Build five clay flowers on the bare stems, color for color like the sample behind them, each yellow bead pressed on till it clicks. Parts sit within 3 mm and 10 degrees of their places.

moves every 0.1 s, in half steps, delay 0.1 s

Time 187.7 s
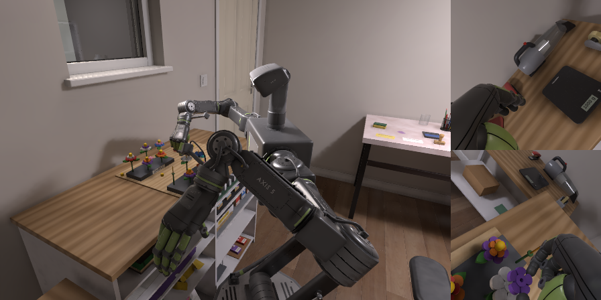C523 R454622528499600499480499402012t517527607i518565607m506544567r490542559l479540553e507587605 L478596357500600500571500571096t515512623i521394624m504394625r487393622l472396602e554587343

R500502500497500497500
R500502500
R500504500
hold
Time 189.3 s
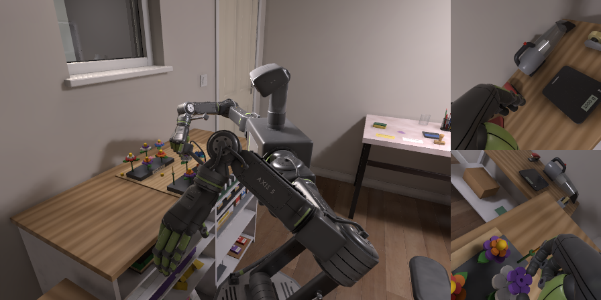C523 R454624528500600498480498402012t517527607i518565607m506544567r490542559l479540553e507587605 L478596357500600500571500571096t515512623i521394624m504394625r487393622l472396602e554587343

R501514501502500504500t500504498i501495498m500500498r500500499l500501499
R501510501t500503499i500496499
R500506500501500501500t500501500i500499500m500500501l501500500
Rt500498500i500501500r500500501l500499501
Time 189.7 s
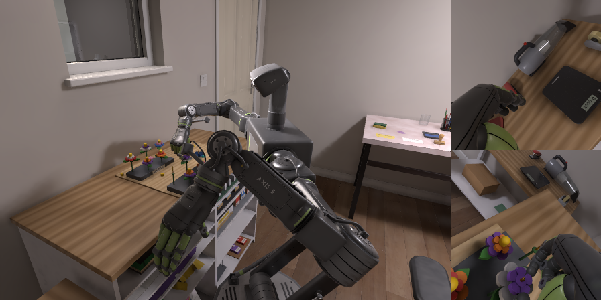C523 R454626528498600499480499402012t517528607i517565608m507544565r490542558l479541553e508588606 L478596357500600500571500571096t515512623i521394624m504394625r487393622l472396602e554587343

Rt500496500i500503499
Rt499495500i499504500
hold
Rt500499500i500502500m500499503r500500502l500500502
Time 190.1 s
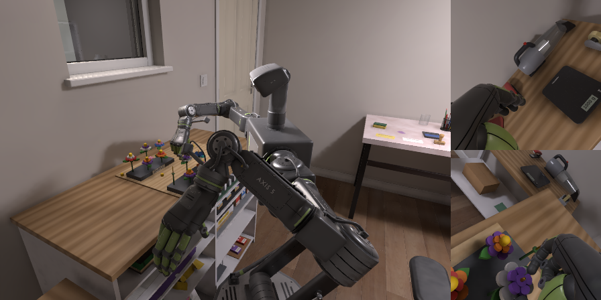C523 R454627528498600500480499402019t516523607i517569608m506544567r490542559l478540554e508588605 L478596357500600500571500571096t515512623i521394624m504394625r487393622l472396602e554587343

Ri500501500m500499505l501499504
Rm500500505
Rm500500504r500500502l501499503
Rl500500502
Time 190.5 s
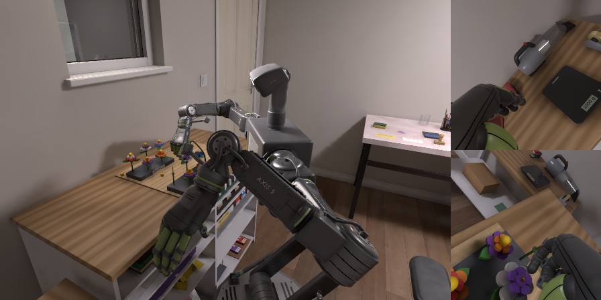C523 R454626528498600500480499402019t517523607i517570608m506544572r490542561l479539557e508588605 L478596357500600500571500571096t515512623i521394624m504394625r487393622l472396602e554587343

Rm500500502r500500502
Rr500500502l500500501
R501498501
R501488501r500499501
R500478500500502500500t500503500i500499500r500499502
R497472500500510500500t500503499i500497499m500500499r500499501
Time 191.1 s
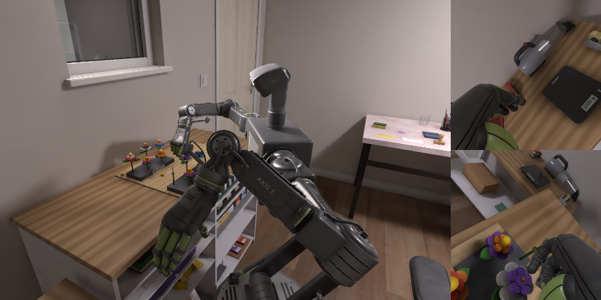C523 R454626528498600500480499402019t517523607i517570608m506544574r490541564l479539559e508588606 L478596357500600500571500571096t515512623i521394624m504394625r487393622l472396602e554587343

R493470502500520500500t500503500i500497500m499500500r500499501
R490476505500530500500t500503499i500497499m500500499
R487482505500536500500t501501500i500499500m500500501
R487486505500538500500t500502499i500497499m500500499r500500499e507492501
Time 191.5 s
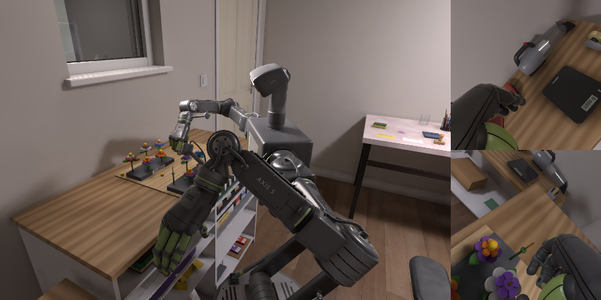C523 R452620528498600500467499406014t517526606i517567607m506544574r490540566l479539559e509587606 L478596357500600500571500571096t515512623i521394624m504394625r487393622l472396602e554587343

R487488505500538500500t500498500i500500501m500500501r499500500e506488500
R487492505500538500500t500499501
R489496503500538500500t500499501m500500501r500500501
R487496505500540500500
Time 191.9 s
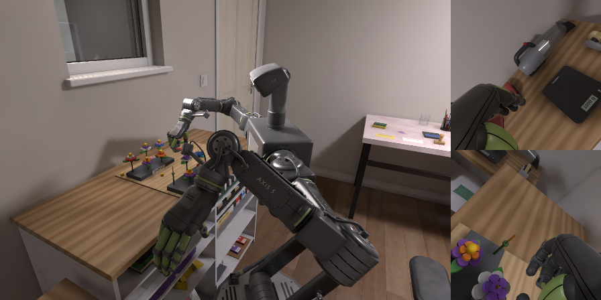C523 R449618529498600501439499421014t517526606i517567608m506543574r490540566l479539559e510585606 L478596357500600500571500571096t515512623i521394624m504394625r487393622l472396602e554587343

R486498503500540500500
R486498503500538500500
R487500505500538500500
R487500505500540500500
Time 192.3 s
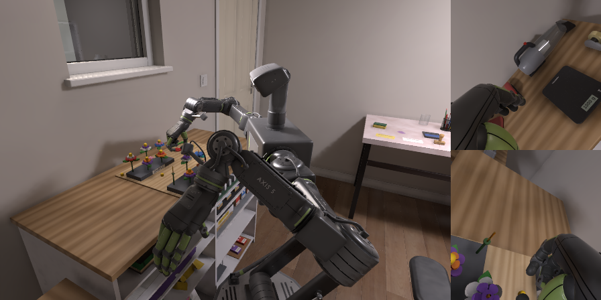C523 R447618529498600501421499439014t517527607i517567608m506543574r490540566l479539559e509585606 L478596357500600500571500571096t515512623i521394624m504394625r487393622l472396602e554587343

R487502505500540500500
R489502503500538500500
R487504505499538499500
R486504503499540499500
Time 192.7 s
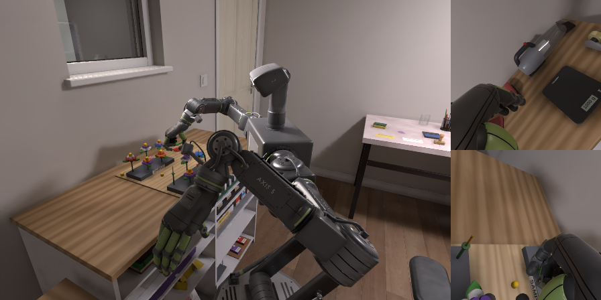C523 R444618530498600502406499465014t517527607i517567608m506543574r490540566l479539559e505583604 L478596357500600500571500571096t515512623i521394624m504394625r487393622l472396602e554587343

R487504505500540500500
R487504505500538500500e473482482
R487506505500538500500e471482481
R487506505500540500500e467490480
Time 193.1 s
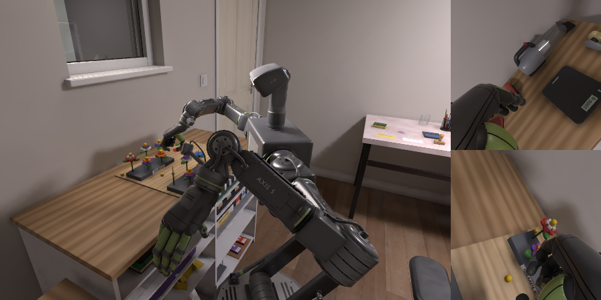C523 R441619531499600501400499493014t517527607i517567608m506543574r490540566l479539559e500581601 L478596357500600500571500571096t515512623i521394624m504394625r487393622l472396602e554587343

R487508505500540500500
R486508506500538500500
R486510506501538499500
R487510505501540499500
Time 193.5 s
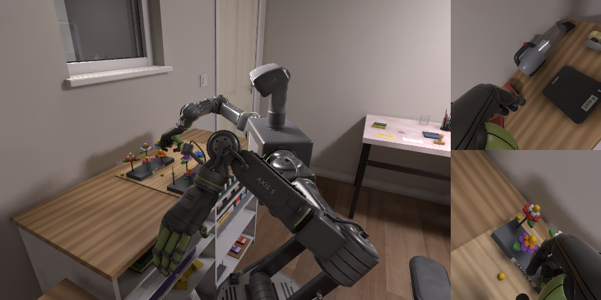C523 R438621532499600501403499522014t517527607i517567608m506543574r490540566l479539559e493580597 L478596357500600500571500571096t515512623i521394624m504394625r487393622l472396602e554587343

R487510505500540500500
R487510505499538501500
R487512505500538500500
R487514505500540500500e469492471
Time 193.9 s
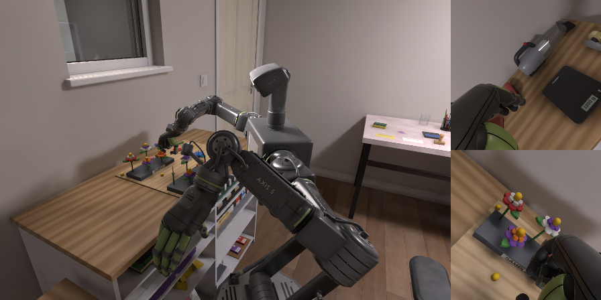C523 R435623533500600501415499553014t517527607i517567608m506543574r490540566l479539559e484579590 L478596357500600500571500571096t515512623i521394624m504394625r487393622l472396602e554587343

R487516505500540500500e471490470
R487516505500538500500e475484471
R489518506500538500500e478478471
R489520506500540500500e479472470
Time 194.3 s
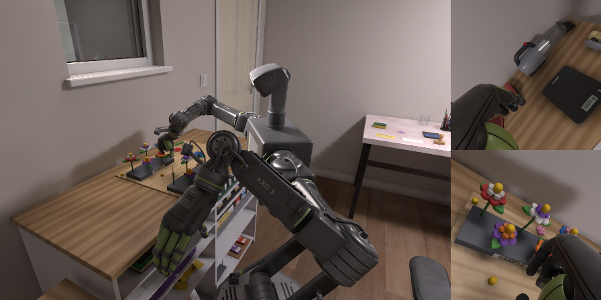C523 R432627534500600501431499572014t517527607i517567608m506543574r490540566l479539559e480577585 L478596357500600500571500571096t515512623i521394624m504394625r487393622l472396602e554587343

R487522505500540500500e479468467
R487524505500538500500e479472464
R488528507500538500500e479484467
R488536507500538500500e478504471
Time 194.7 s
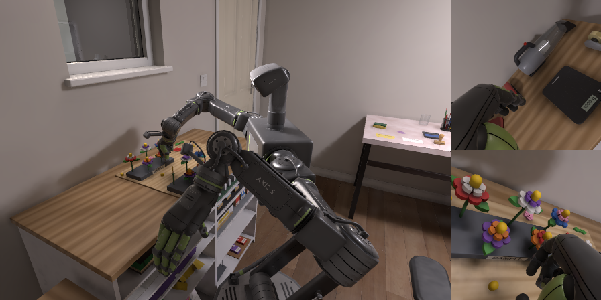C523 R429633535500600501458499591014t517527607i517567608m506543574r490540566l479539559e474571576 L478596357500600500571500571096t515512623i521394624m504394625r487393622l472396602e554587343

R489542506499538501500
R492550506499532501500
R495552506500524500500
R496542504500514500500
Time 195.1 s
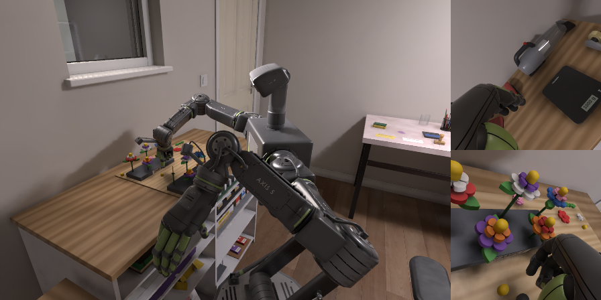C523 R427641535500600501480499598014t517527607i517567608m506543574r490540566l479539559e470574573 L478596357500600500571500571096t515512623i521394624m504394625r487393622l472396602e554587343

R500528503
R503512503
R503502503500500500500
hold
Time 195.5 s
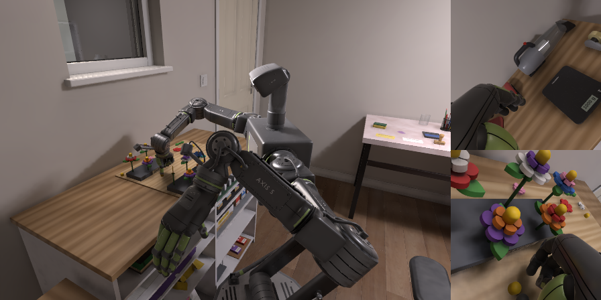C523 R426648536500600501487499599014t517527607i517567608m506543574r490540566l479539559e469578571 L478596357500600500571500571096t515512623i521394624m504394625r487393622l472396602e554587343

hold
hold
hold
R503498503
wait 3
R501506501
R501516501
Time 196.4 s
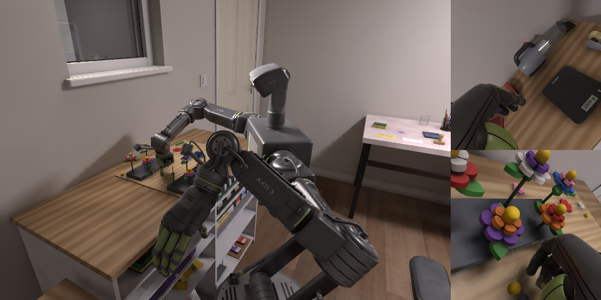C523 R426648536500600501487499599014t517527607i517567608m506543574r490540566l479539559e469578571 L478596357500600500571500571096t515512623i521394624m504394625r487393622l472396602e554587343

R501522501
R500522503
R501518501
R503514503
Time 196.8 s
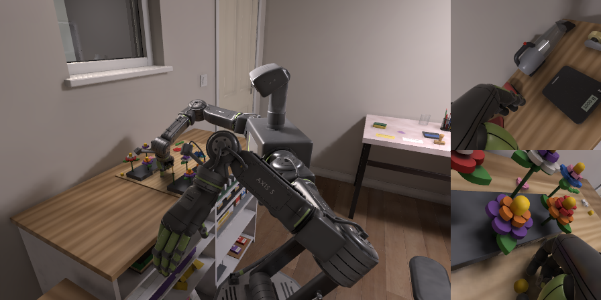C523 R426653536500600501487499599014t517527607i517567608m506543574r490540566l479539559e468580571 L478596357500600500571500571096t515512623i521394624m504394625r487393622l472396602e554587343

R503508503
R501506501
R501502501
hold
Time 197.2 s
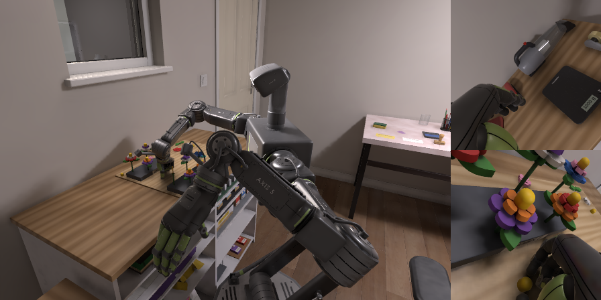C523 R426654536500600501487499599014t517527607i517567608m506543574r490540566l479539559e468582571 L478596357500600500571500571096t515512623i521394624m504394625r487393622l472396602e554587343

Rt500505500i500495500
hold
Ri501495500
Ri501495501
Rt500502500
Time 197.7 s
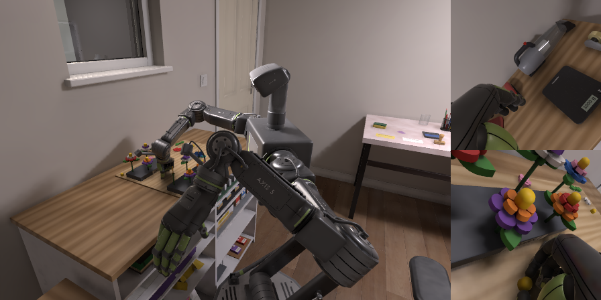C523 R426654536500600501487499599007t517531607i518562607m506543574r490540566l479539559e468582571 L478596357500600500571500571096t515512623i521394624m504394625r487393622l472396602e554587343

Rt500502500i500495500
Rt501500499i500499499r500500499
Rt501502498i500497498m500500498r500500498l500501498
Rt501504497i501496497m500500497r500500497l501500497
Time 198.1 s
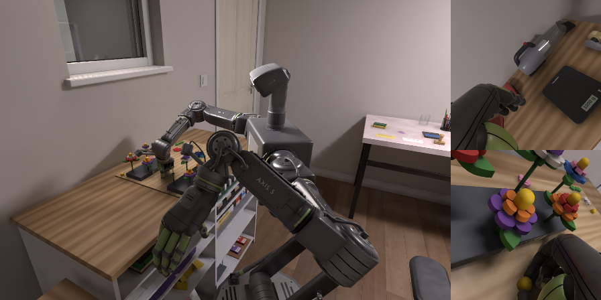C523 R426654536500600501487499599005t517531607i518559608m506543574r490540566l479539559e468582571 L478596357500600500571500571096t515512623i521394624m504394625r487393622l472396602e554587343

Rt500503498i500497498m500500497r500500497l501501497
Rt500503499i501496499m500500497r500500497l501501498
Rt499501500i500497500m500500497r500500497l500500498
Rm500500497r500500497l500500498
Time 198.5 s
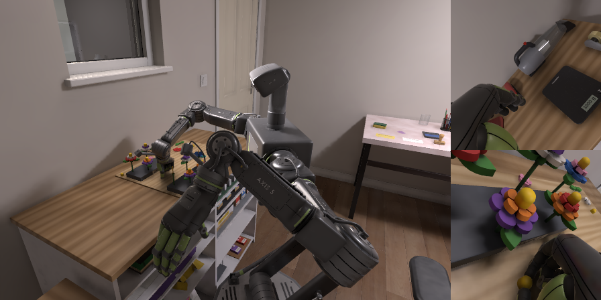C523 R426655536500600501487499599003t518533606i518559607m506544571r490540563l479540556e468582571 L478596357500600500571500571096t515512623i521394624m504394625r487393622l472396602e554587343

R501498501i501496499m500500497r500501498
R501490501t500502498m500500497r500501498l500501498e500490497
R503478503e503482500
R510456501t500501499i500497498m500501499r499501499
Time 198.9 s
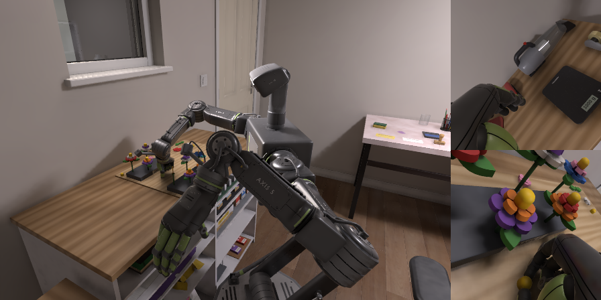C523 R426654536500600501487499599003t517533606i519559608m506544567r490541560l479540554e468581570 L478596357500600500571500571096t515512623i521394624m504394625r487393622l472396602e554587343

R521436498500498500500l500500501
R538418492500494500500m500500501r500501501e520442511
R553410487500492500500e527418506
R569410485500490500500e533416503
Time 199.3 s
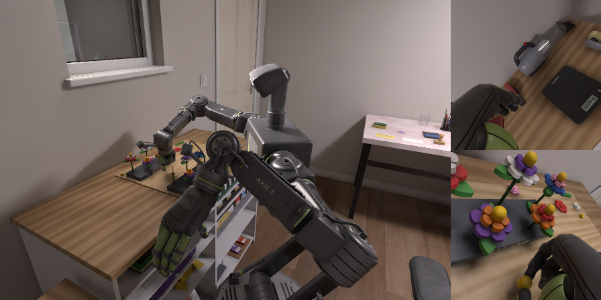C523 R430642535500600501485499599004t517533606i518559608m506544566r490541559l478541554e471573572 L478596357500600500571500571096t515512623i521394624m504394625r487393622l472396602e554587343

R577416482500488500500i501496498r500500499e538418503
R583428482501488499500t500502499i501495498m500500499l500500499e541420497
R583440482501488499500m500501498r500501498l500501498e539426493
R572460485501488499500t500503499i501494498r500501498e534442490
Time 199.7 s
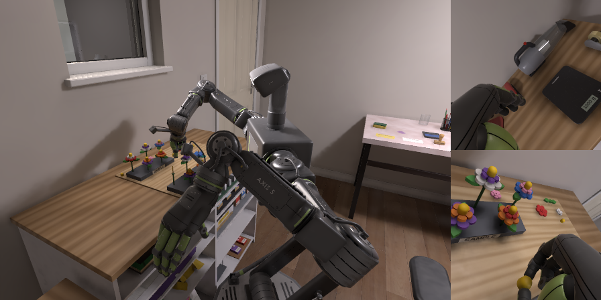C523 R446624531499600501477498597003t517533606i518559607m506544566r490542559l478541554e479555573 L478596357500600500571500571096t515512623i521394624m504394625r487393622l472396602e554587343

R556482490500492500500t500504498i501494497m500501498r500501498e527456489
R535504495499496499500m500500498l500500499e511478491
R516512498t500502499i500496498
R503512500t500500499i500497498m500500501l501500500
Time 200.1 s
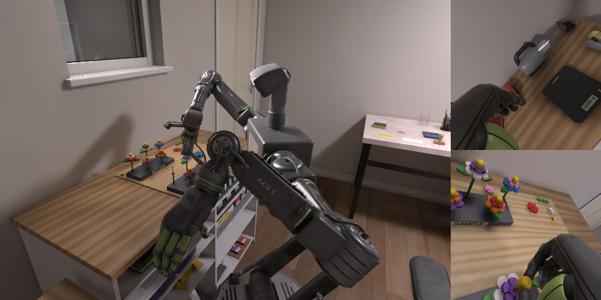C523 R458619528499600502470498595004t517533606i518559608m506545564r490543557l478542552e484546571 L478596357500600500571500571096t515512623i521394624m504394625r487393622l472396602e554587343

Rm500500502r500499501l501499501
Rm500499503r500499502l501499502
hold
hold
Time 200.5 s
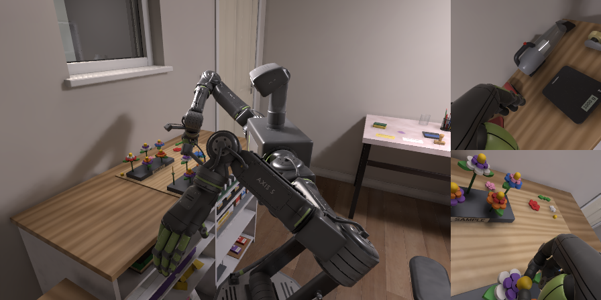C523 R458621528499600502470498595004t517532606i518558607m506544566r490542558l479541553e483546571 L478596357500600500571500571096t515512623i521394624m504394625r487393622l472396602e554587343

R502500504501500499500
R499502504503500497500
R500504503
R500506503
R500506503
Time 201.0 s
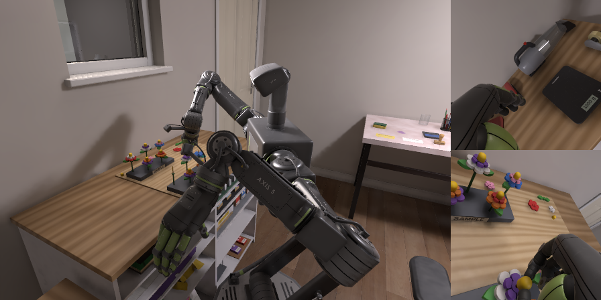C523 R458621528501600503470497595004t517532606i518558607m506544566r490542559l479540553e483546570 L478596357500600500571500571096t515512623i521394624m504394625r487393622l472396602e554587343

R501508501
hold
hold
hold
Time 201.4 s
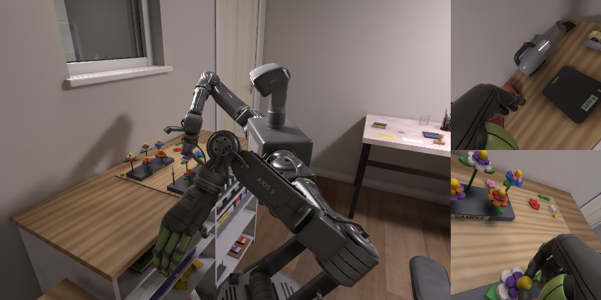C523 R458623528501600503470497595004t517532606i518558607m506544566r490542559l479540553e482547570 L478596357500600500571500571096t515512623i521394624m504394625r487393622l472396602e554587343

R500500503t500502499i501496498
R500502503i500497499
Rt500501500i500499500
Rt500498500i500501500
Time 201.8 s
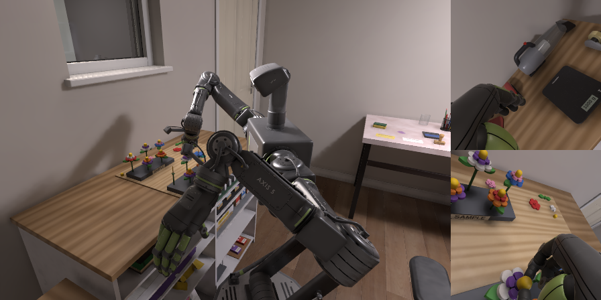C523 R458623528501600503470497595003t517533606i518559608m506544566r490542559l479540553e482547570 L478596357500600500571500571096t515512623i521394624m504394625r487393622l472396602e554587343

Rt500496501i500503499
Rt500496499
Rt500497500
Rt500500499i499503501m500500503r500500502l500500502
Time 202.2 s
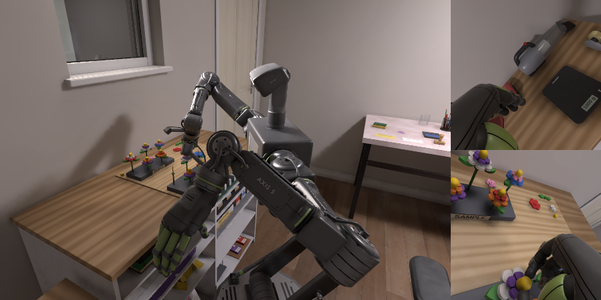C523 R458623528501600503470497595008t517529606i518561607m506544566r490542559l479540553e482547570 L478596357500600500571500571096t515512623i521394624m504394625r487393622l472396602e554587343

Rt500501501m500500505r500500503l500500503
Rt500501500m500500506r500500504l500500503
Rl500500503
hold
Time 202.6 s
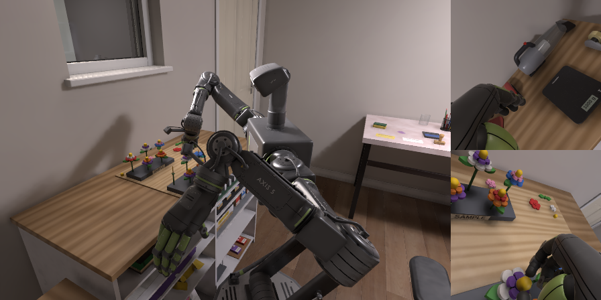C523 R458623528501600503470497595010t517529606i518564608m506544572r490542562l479540556e482547570 L478596357500600500571500571096t515512623i521394624m504394625r487393622l472396602e554587343

Rm500500502r499500502
R500490503l500499501
R500480503
R499478501r500499501
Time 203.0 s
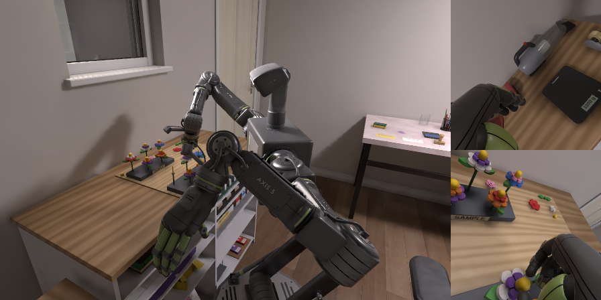C523 R458622528501600503470497595010t517529606i518564608m506543574r490542564l478540558e482547570 L478596357500600500571500571096t515512623i521394624m504394625r487393622l472396602e554587343

R499480501l501500501
hold
Rr500499501
hold
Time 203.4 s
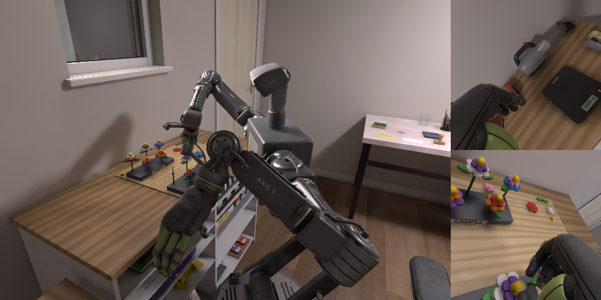C523 R458619528501600503470497595010t517529606i518564608m506543574r490540566l479540559e483546570 L478596357500600500571500571096t515512623i521394624m504394625r487393622l472396602e554587343

Rt500505500i500495500
hold
Ri500495500
Ri501495500
Ri501495500
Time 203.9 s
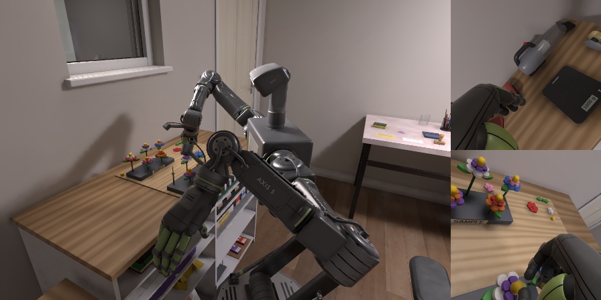C523 R458619528501600503470497595002t517534606i518559608m506543574r490540566l479540560e483546570 L478596357500600500571500571096t515512623i521394624m504394625r487393622l472396602e554587343

Rt500502501i501495500
Rt500503500i500495499
Rt500503500i500496499
Rt500503500
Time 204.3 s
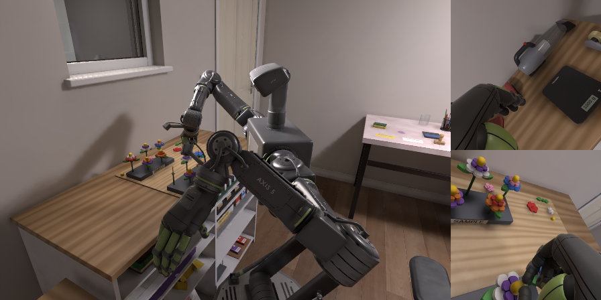C523 R458619528501600503470497595000t517537606i519552608m506543574r490540566l479540560e483546570 L478596357500600500571500571096t515512623i521394624m504394625r487393622l472396602e554587343

Rt500503500
Rt500504500i500499500
R500500503t500505500
R500502503t500501499i500498499
Rt501502498i501496498m500500497r500501498l500500498
R501504501r500500497
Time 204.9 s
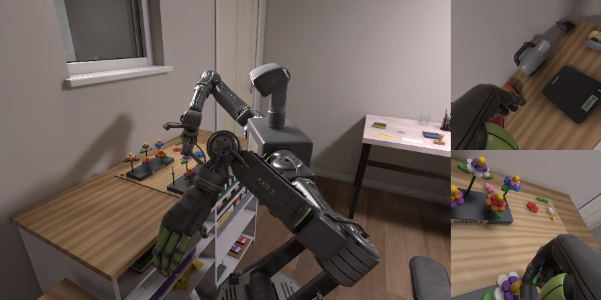C523 R458619528501600503470497595000t517540607i519552608m506543574r490540566l479540560e483546570 L478596357500600500571500571096t515512623i521394624m504394625r487393622l472396602e554587343

R501508501m500500497r500500497l500500497
R500512503m500500497r500500497
R500520503t501506497i501495497l500500498
R502526504499500499500t501509496i501492496m500500497r500501497l501501498
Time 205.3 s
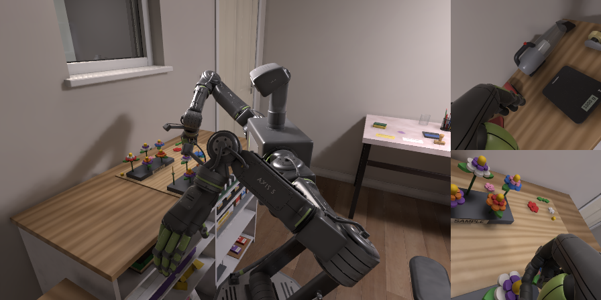C523 R457620528500600503470497595000t518540605i520551607m507544570r490540563l478540556e483546570 L478596357500600500571500571096t515512623i521394624m504394625r487393622l472396602e554587343

R502528504i501491496m500500497l501501498
R500530503m500500497r500501497l501501498
Rm500500497l500500498
Rm500500497r500501497l500500498
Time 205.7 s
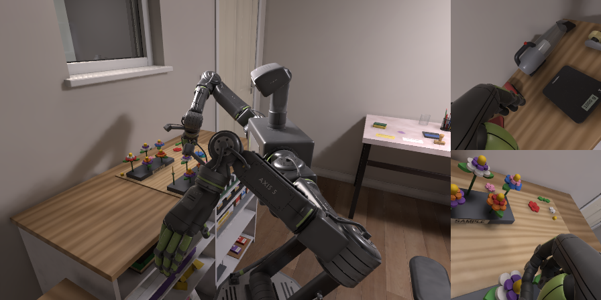C523 R458621528499600503470497595000t518540604i520551605m507544566r490541559l479541554e482547571 L479596357499600500571500571096t515512623i521394624m504394625r487393622l472396602e554587343

hold
Rm500501498l500501498
R500524503t501507499i500493499m500501500l500501500
R500516503t500500501i499501501m500500504r500500503l501499502
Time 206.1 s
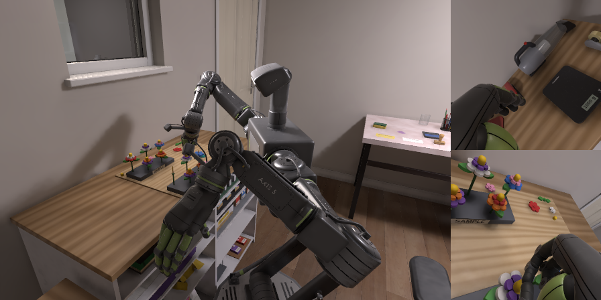C523 R458621528499600502470497595000t517540604i520551605m507544563r490542557l478541551e483547571 L479596357499600500571500571096t515512623i521394624m504394625r487393622l472396602e554587343

R500508503t500492503i498511503m500499509r500499504l501498505
R502500504t501488504i498514503m500499506r500498508l500499504
R501490501t500484503i497517503r500499506l500499502
R503480500t499481504i498513501m500500502r500500504l500500502
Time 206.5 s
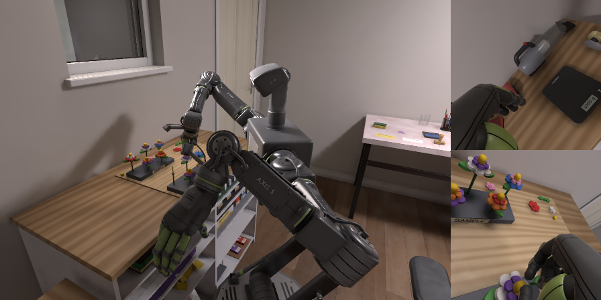C523 R457621528501600502470498595004t518533605i518562607m507543570r490540563l478540556e483547571 L478596357500600500571500571096t515512623i521394624m504394625r487393622l472396602e554587343

R497472506500494500500t499490501i499507500m500500504r500500502
R486466515500486500500t500497500l500500502
R475468526500478500500t500502499l500500502
R467474535500470500500
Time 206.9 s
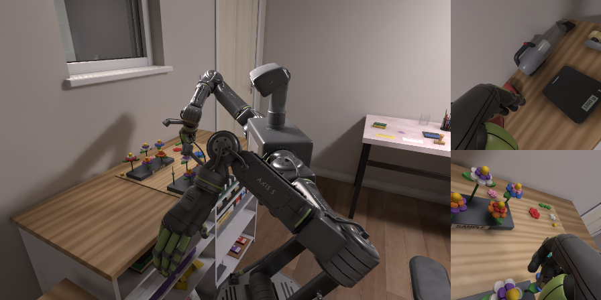C523 R455615530501600503464498593022t517521607i517572608m507543574r490540566l478540558e485546573 L478596356500600500571500571096t515512623i521394624m504394625r487393622l472396602e554587343

R462482541500464500500e536518550
R459488541499462501500l501499501e537522551
R460490539499462501500
R460492539500462500500
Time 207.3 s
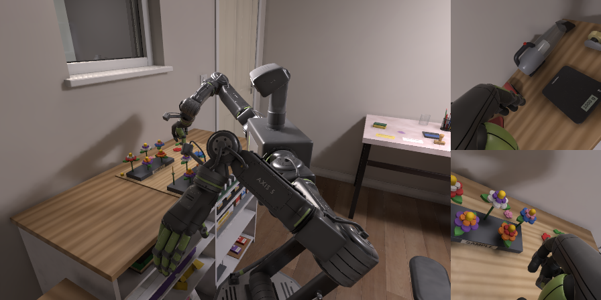C523 R447611538501600502441499581020t517522606i517572608m507543574r490540566l479539560e493550583 L478596357500600500571500571096t515512623i521394624m504394625r487393622l472396602e554587343

R459496541500462500500
R459498541500462503500
R460500542500462503500
R460500542499462501500e528552537
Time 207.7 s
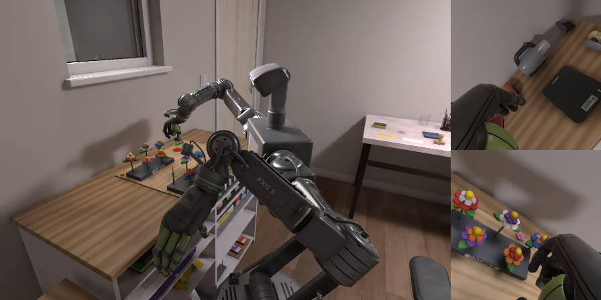C523 R438611546500600502421499561020t517522606i517572608m507543574r490540566l479539560e499558594 L478596357500600500571500571096t515512623i521394624m504394625r487393622l472396602e554587343

R459502541500464500500e524552533
R459504541500464500500e522544526
R460504539500462500500e523534522
R460504539499462501500e522528518
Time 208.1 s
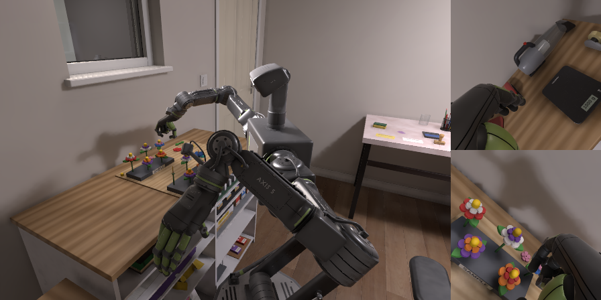C523 R429612555501600501407500537020t517522606i517572608m507543574r490540566l479539560e505568600 L478596357500600500571500571096t515512623i521394624m504394625r487393622l472396602e554587343

R460506539500462503500
R459508541500462503500
R460510539500462500500
R459510541500462500500
